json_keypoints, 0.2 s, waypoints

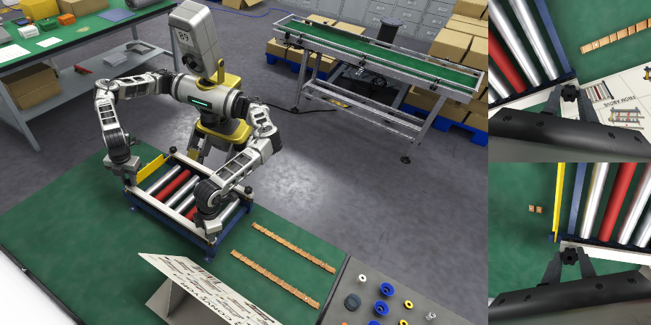R 525 -53 148, 0 0 -100, -25 97 -1, 29. L 573 314 144, 0 -1 -100, 67 74 -1, 30. Base. Camera 1010 601 997, -65 -27 -71, -43 90 5
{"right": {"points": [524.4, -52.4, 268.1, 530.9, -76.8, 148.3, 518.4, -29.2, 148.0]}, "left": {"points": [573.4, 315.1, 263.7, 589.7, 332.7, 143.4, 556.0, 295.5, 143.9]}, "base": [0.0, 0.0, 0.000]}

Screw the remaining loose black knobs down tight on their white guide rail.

{"right": {"points": [524.8, -52.4, 262.1, 522.0, -62.6, 142.2, 527.3, -43.3, 142.1]}, "left": {"points": [572.8, 314.3, 262.7, 582.4, 317.1, 142.7, 563.2, 310.9, 142.7]}, "base": [-0.1, 0.0, 0.000]}
